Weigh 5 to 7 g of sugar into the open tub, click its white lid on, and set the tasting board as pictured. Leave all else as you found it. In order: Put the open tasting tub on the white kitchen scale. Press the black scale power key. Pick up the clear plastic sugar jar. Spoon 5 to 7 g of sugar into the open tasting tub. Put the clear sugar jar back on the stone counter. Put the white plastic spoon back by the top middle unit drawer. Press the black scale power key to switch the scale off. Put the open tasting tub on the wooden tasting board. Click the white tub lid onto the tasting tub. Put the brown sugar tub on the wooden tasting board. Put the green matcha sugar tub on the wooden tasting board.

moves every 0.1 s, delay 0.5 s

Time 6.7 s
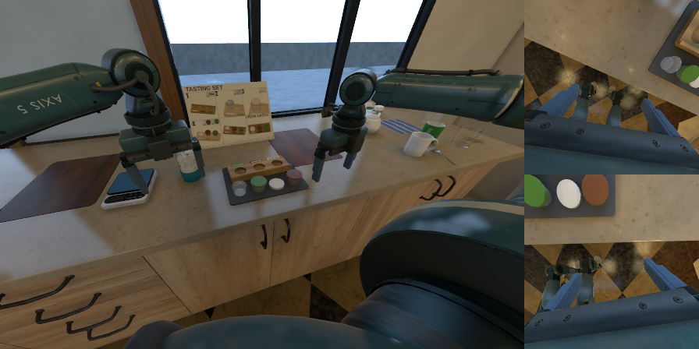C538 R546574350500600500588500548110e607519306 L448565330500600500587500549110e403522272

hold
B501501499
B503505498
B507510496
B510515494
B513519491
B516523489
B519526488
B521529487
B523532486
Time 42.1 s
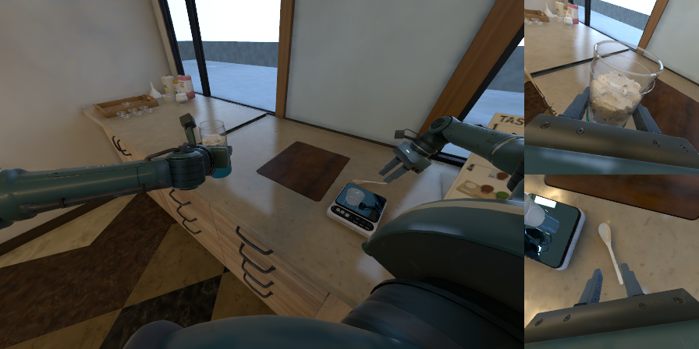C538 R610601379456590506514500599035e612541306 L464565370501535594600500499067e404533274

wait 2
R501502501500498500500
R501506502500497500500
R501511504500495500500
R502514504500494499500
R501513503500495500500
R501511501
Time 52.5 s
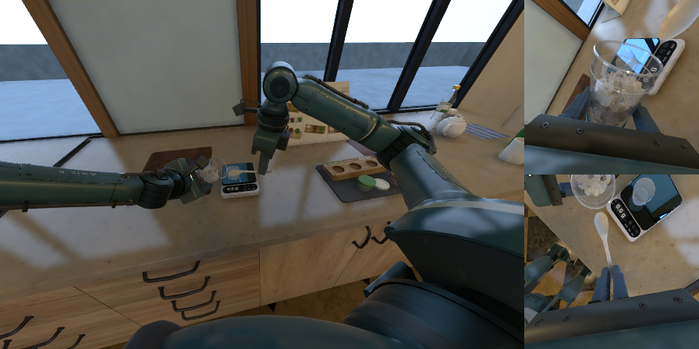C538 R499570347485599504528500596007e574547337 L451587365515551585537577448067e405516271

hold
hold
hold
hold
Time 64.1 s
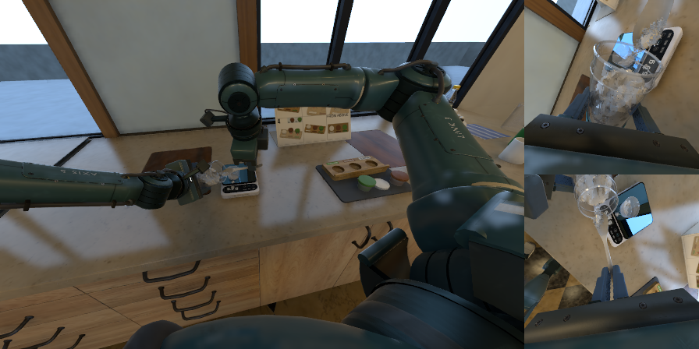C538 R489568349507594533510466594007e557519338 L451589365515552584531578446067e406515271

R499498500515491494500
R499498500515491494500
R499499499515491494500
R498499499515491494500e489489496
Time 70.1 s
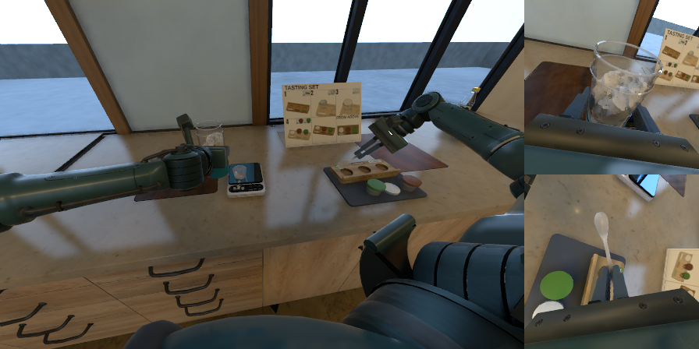C538 R581582385442580515449450570007e614544302 L462565369499534594600500501067e403534274

B499480577
B499479578
B499479577
B499480575
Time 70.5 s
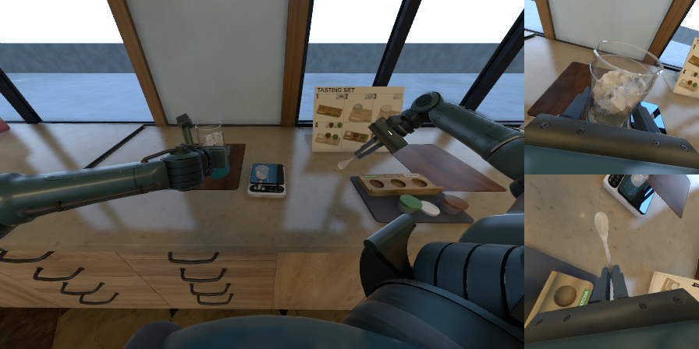C538 R581582385442580515449450570007e612544306 L462565369499534594600500501067e402534271

B499482571
B499483566
B499484560
B499486552
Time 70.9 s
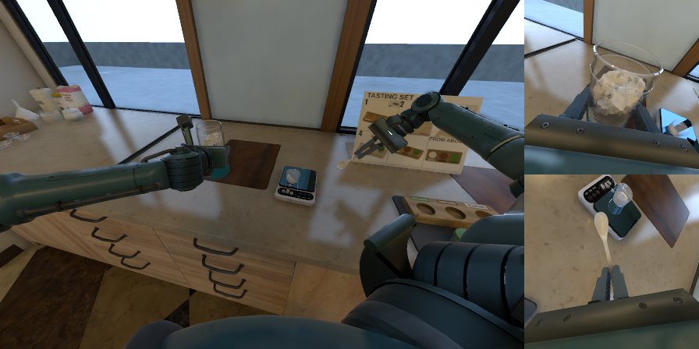C538 R581582385442580515449450570007e614544302 L462565369499534594600500501067e403534274

B499489543
B499491534
B499494524
L500499499500500500500 B500497513
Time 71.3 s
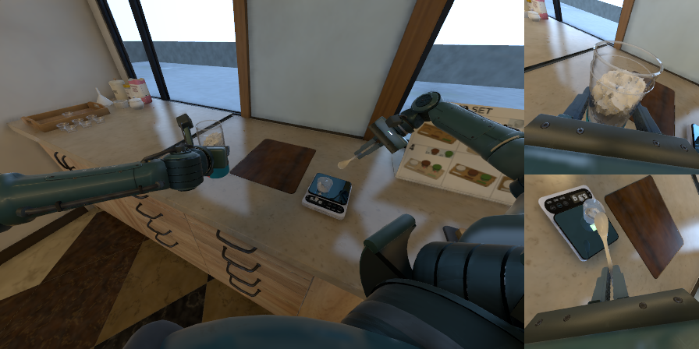C538 R581582385442580515449450570007e614544302 L462565369499534594600500501067e403534274

hold
hold
hold
hold
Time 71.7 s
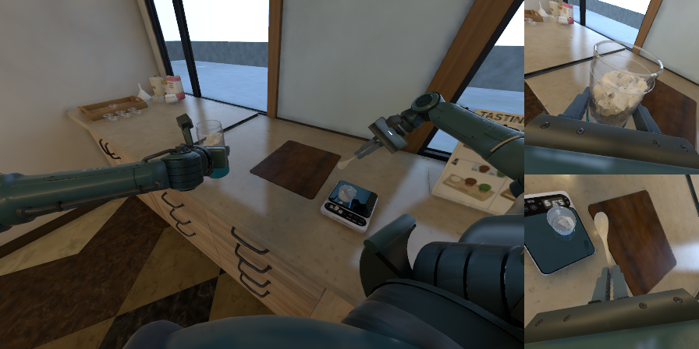C538 R581582385442580515449450570007e614544302 L462565369499534594600500501067e403534274

L500499500
hold
hold
R505503502
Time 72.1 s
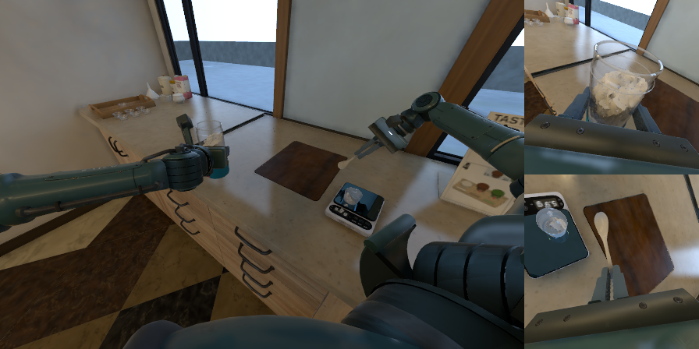C538 R581582385442580515449450570007e614544302 L462565369499534594600500501067e403534274

R512506504
R522512509
R530517513
R534523514500499500500
R532527513e478493530 Le500500501
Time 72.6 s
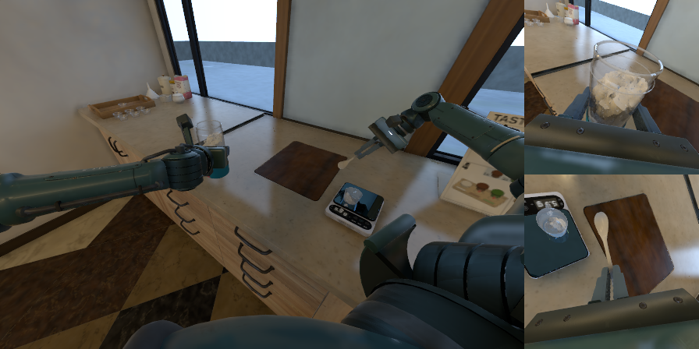C538 R582582385442580515449450570007e614544302 L462565369499534594600500501067e403534274

R522530510e479504526 Le500500501
R511532505e484512518 Le499500500
R504528501e491513510
R501522500500500500500
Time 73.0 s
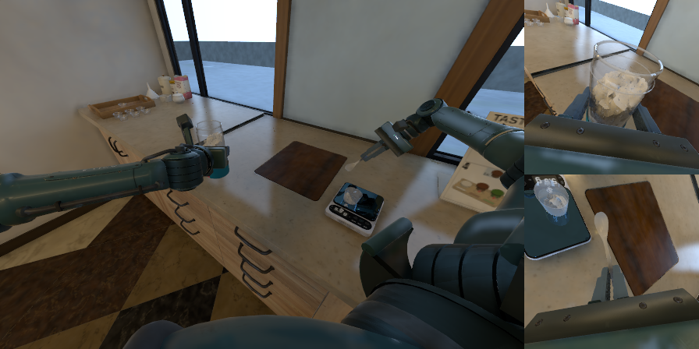C538 R592588389442580515449450570007e611541306 L462565369499534594600500501067e403534274

R500513500
R500507500500500500510
R500503499500500500509
hold
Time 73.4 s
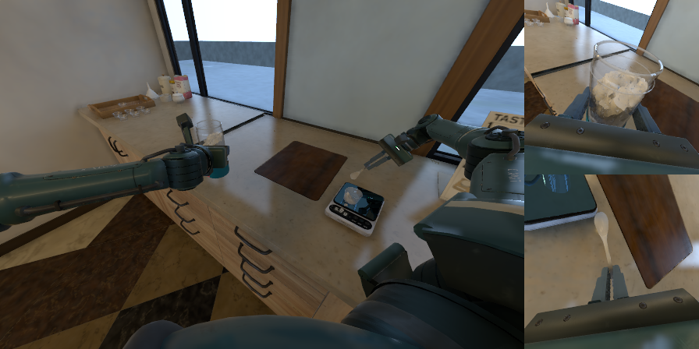C538 R601602393442580515449450570007e602543318 L462565369499534594600500501067e403535274

hold
hold
hold
Re501504498
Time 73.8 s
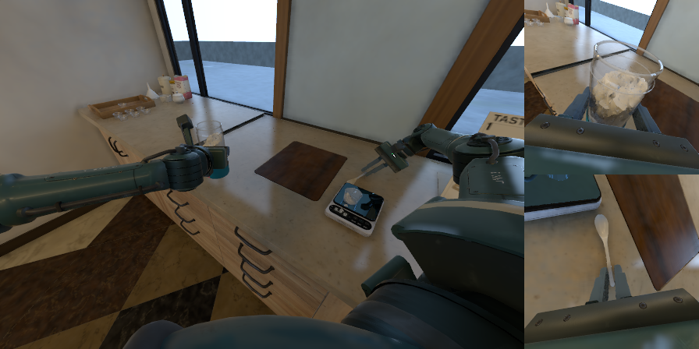C538 R601607393442580515449450570016e601545319 L462566369499534594600500501067e403535274

hold
hold
R500498500
hold
R501497499
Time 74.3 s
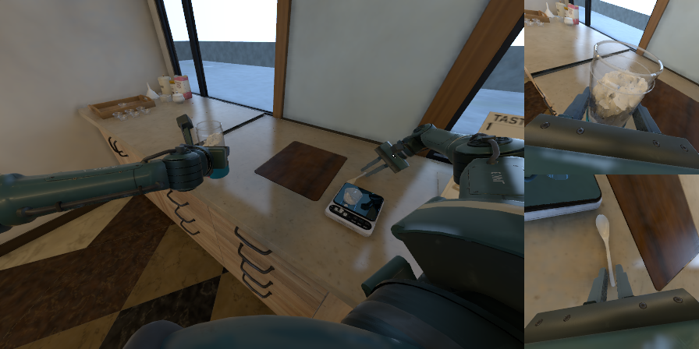C538 R601607393442580515449450570016e601545319 L462566369499534594600500501067e403535274

R503495499
R507490498
R510486497
R509488497
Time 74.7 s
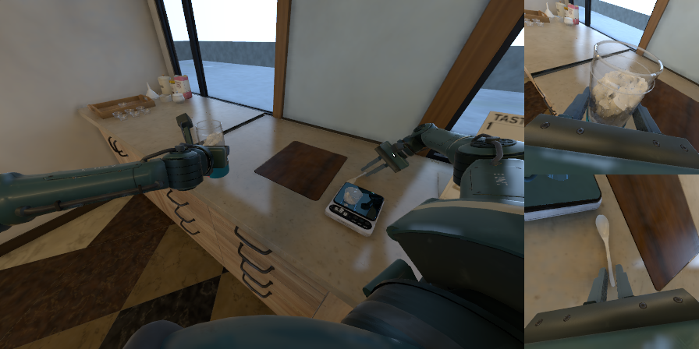C538 R601606393442580515449450570016e601545319 L462565369499534594600500501067e403534274

R506492498
hold
R500498500
hold
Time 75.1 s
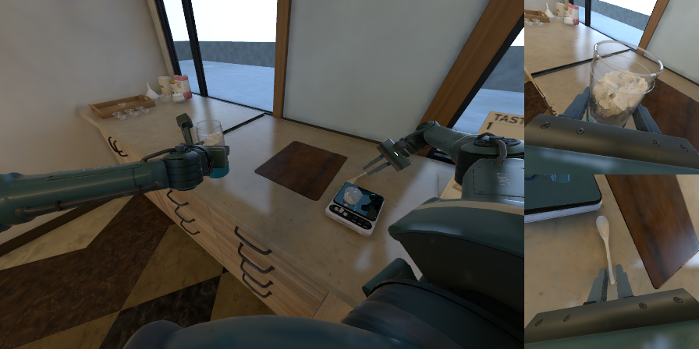C538 R602603393442580515449450570016e602545318 L462565369499534594600500501067e403534274

hold
R500495498
R498488497500501500500
R494479495499502500500
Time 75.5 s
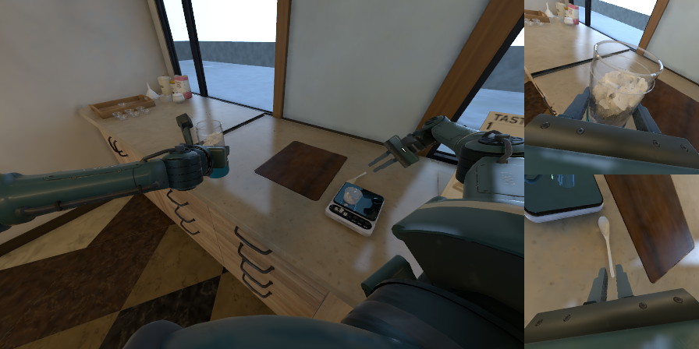C538 R605600392442580515449450570016e602544318 L462565369499534594600500501067e403534274

R490474492498503500540
R484476491497507500540
R478481491496512501540
R473485490494515501540
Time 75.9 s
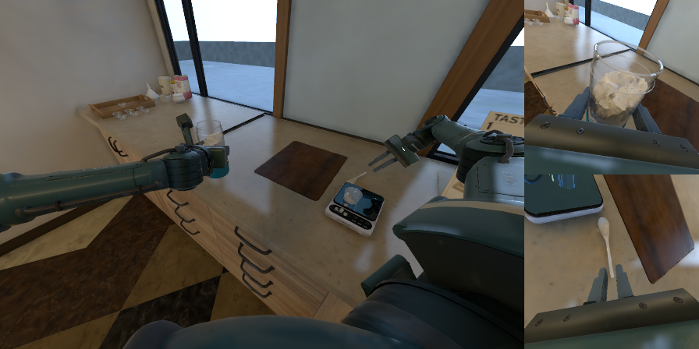C538 R605599391442580515448450570016e602543318 L462565369499534594600500501067e403534274

R471487490493515501540
R470487490494515501500
R471488490494516501500
R473489490494515501500
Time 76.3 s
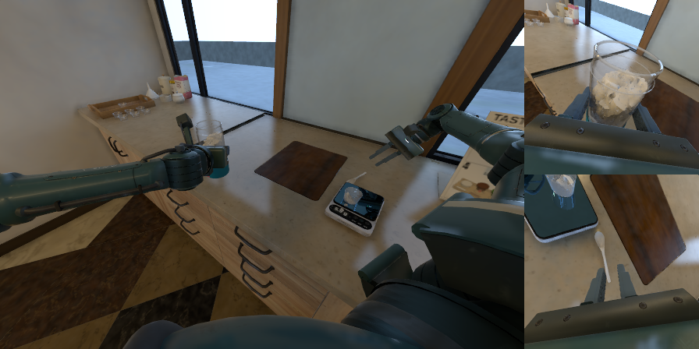C538 R600589389443581516453452574026e610541308 L462565369499534594600500501067e403534274

R476490492494514502500
R482492494495510501500
R489495496497506501500
R495497498
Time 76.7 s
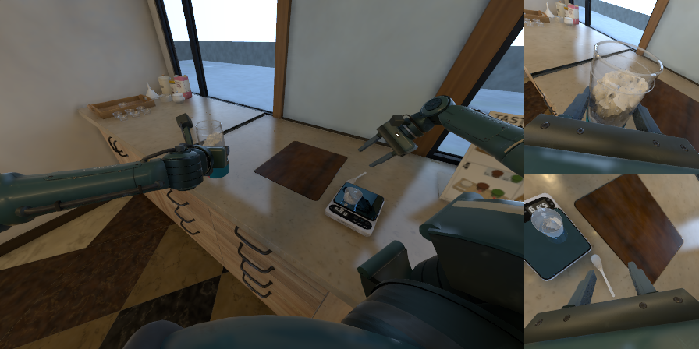C538 R586582384447582522474460588067e617542297 L462565369499534594600500501067e403534274

hold
R500500500500500500500
hold
hold
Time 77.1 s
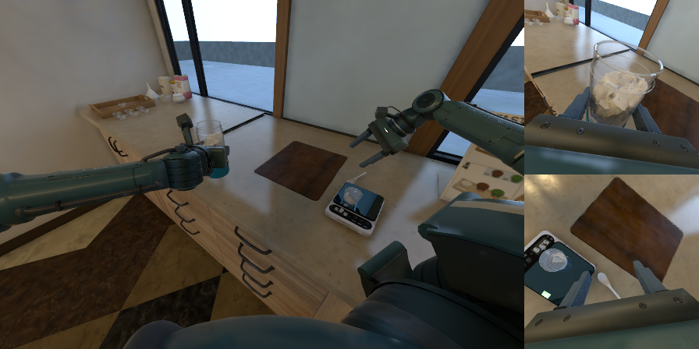C538 R577578380450583524491467594075e617542294 L462565369499534594600500501067e403534274

B500500495
B500501487
B501501478
R500500499 B501501470
B501502462
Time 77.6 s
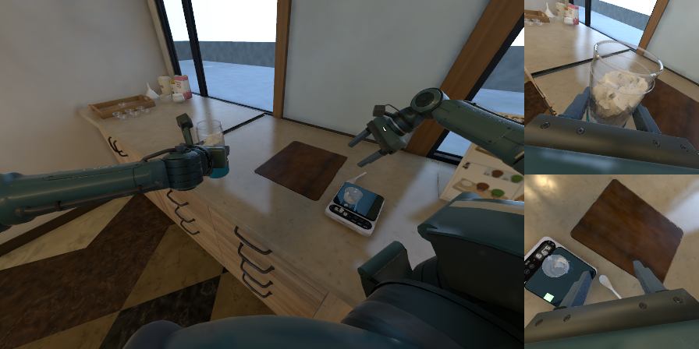C538 R576578380450583525493468594075e618542294 L462565369499534594600500501067e403534274

B502503454
B502503446
B502502440
B502502434
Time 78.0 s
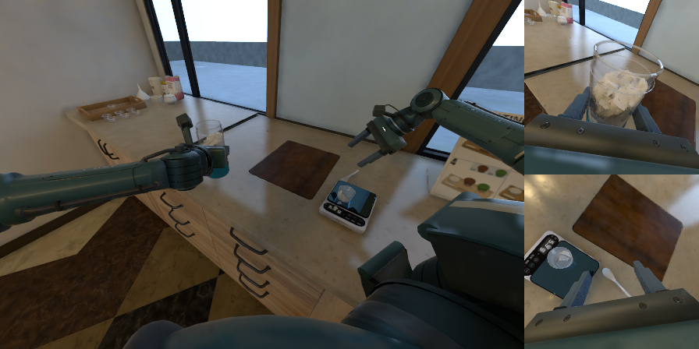C538 R576578380450583525493468594075e618542294 L462565369499534594600500501067e403534274

B502503429
B502504426
B503504423
B503504420
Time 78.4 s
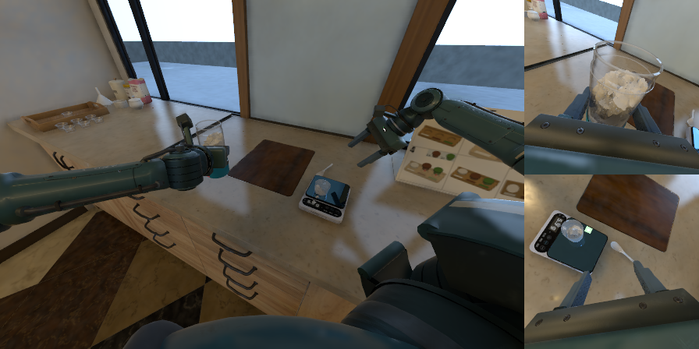C538 R576578380450583525493468594075e618542294 L462565369499534594600500501067e403534274

B503503419
B503503420
B503504421
B502504423
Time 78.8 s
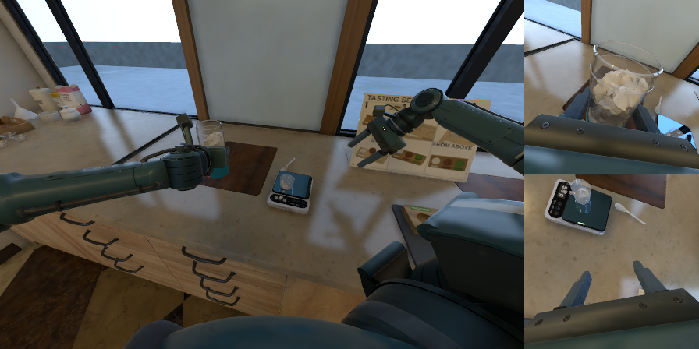C538 R576578380450583525493468594075e618542294 L462565369499534594600500501067e403534274

B502503426
B502503430
B502503434
B502503440
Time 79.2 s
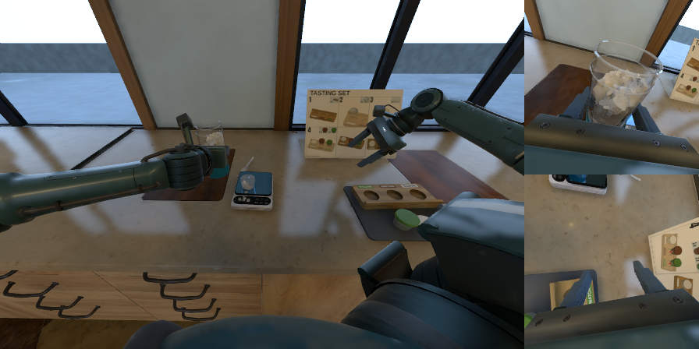C538 R576578380450583525493468594075e616542298 L462565369499534594600500501067e401534271

B502502447
B502502454
B501502462
B501502470
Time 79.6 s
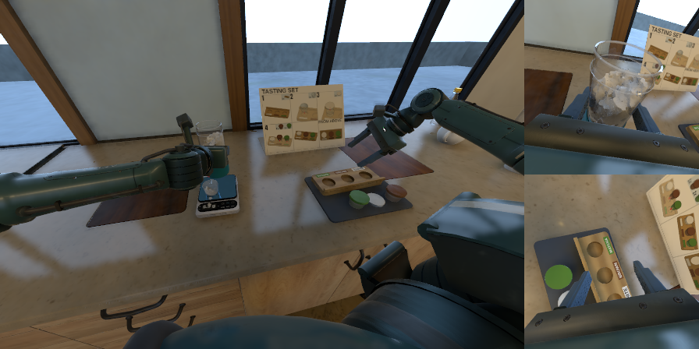C538 R576578380450583525493468594075e617542294 L462565369499534594600500501067e403534274

B501501478
B500500487
hold
hold
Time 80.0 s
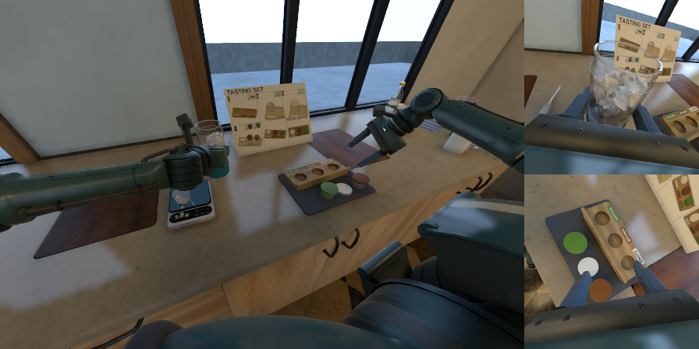C538 R576578380450583525493468594075e617542296 L462565369499534594600500501067e402534272

hold
hold
hold
R496500498499502500500 L503502501
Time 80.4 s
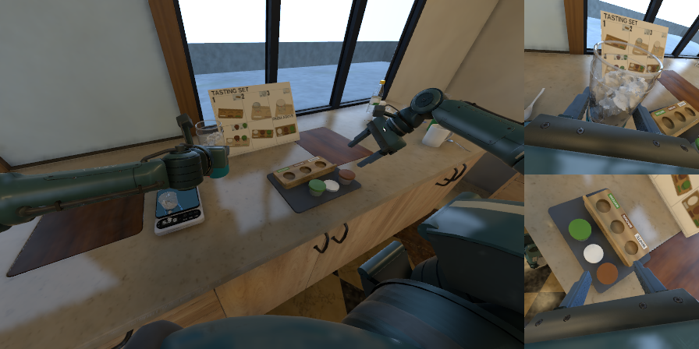C538 R576578380450583525493468594075e617542294 L462565369499534594600500501067e402534273

R491500495498504500500 L506507504
R485501491497507500500 L511515508500501500500
R477502488496511501500 L515522512500502500500
R470502485495514501500 L520528516500503500500e521519512
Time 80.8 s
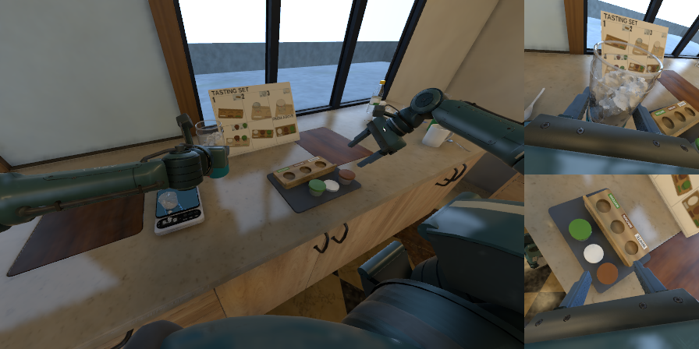C538 R576578380450583525493468594075e618542294 L462565369499534594600500501067e403534274

R466502482494516501500 L523532518500503500500e526521513
R465502481493517502500 L522533516500503500500e524521510
R465502481493517502500 L517531512e521521507
R464502481493517501500 L509526506e513518503
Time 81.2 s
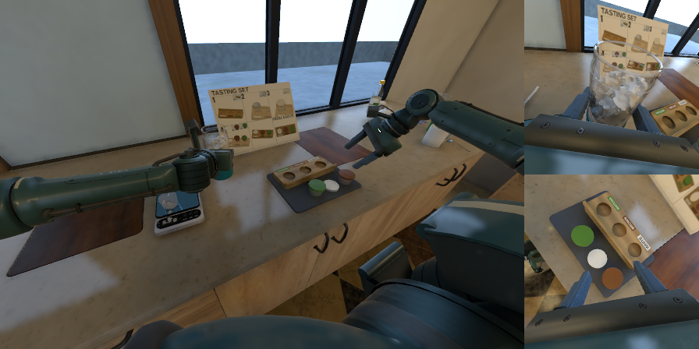C538 R571578377452584526501471596075e618542293 L465570372500535594600500500067e405537276

R464502481493517501500 L503519501e505512500
R464502481493517502500 L500511499
R465502481493517502500 L501506500500501500533
R466502482493517501500 L500502500
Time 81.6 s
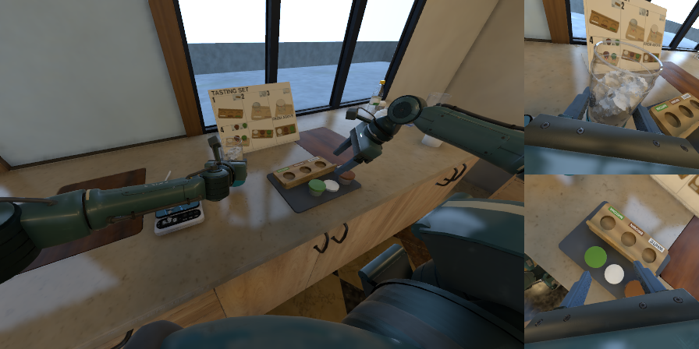C538 R554580368458586528528482594075e618541292 L475586380504535594600500496067e418549281

R469502483494515501500
R477502488496511501500
R486501492497507501500
R493500496498503501500
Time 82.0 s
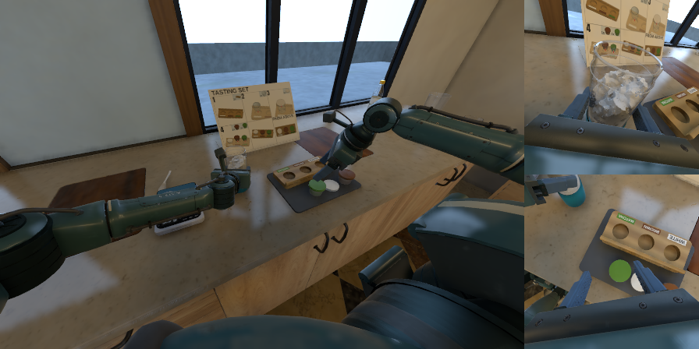C538 R540581361463588529548492587075e617541296 L476592381504535594600500496067e419552281

hold
hold
L500499494
R499500500 L500497486
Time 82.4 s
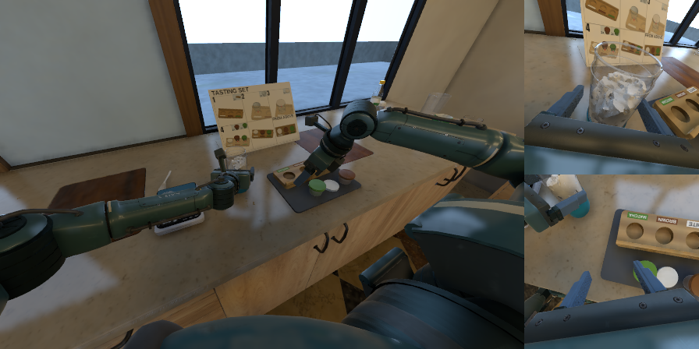C538 R529582355468590529565498576075e612540305 L476592381505535594600500495099e419553281

R495500499 L498493473
R488501499 L496490463e476494490
R477502498 L489489459499499500500e473490488
R466503498 L481489459498499500500e470487485
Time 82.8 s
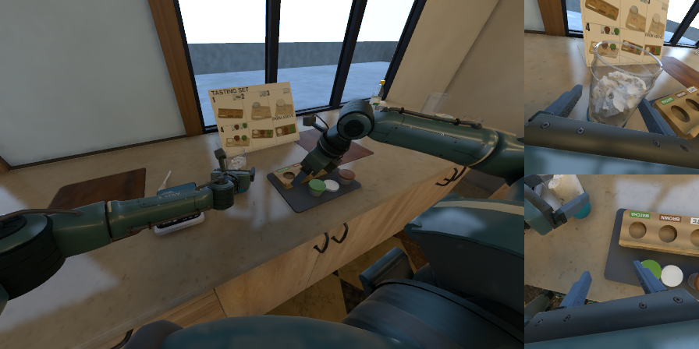C538 R527581354468591528566500575075e611540306 L476592380505535594600500495100e419553281

R457504497 L471491463496499500500e466486480
R451504496 L462492467495499500500e464484475
R448504495 L458492470494499500500e461483469
R448504496e455496533 L456493471494498500500e463484466
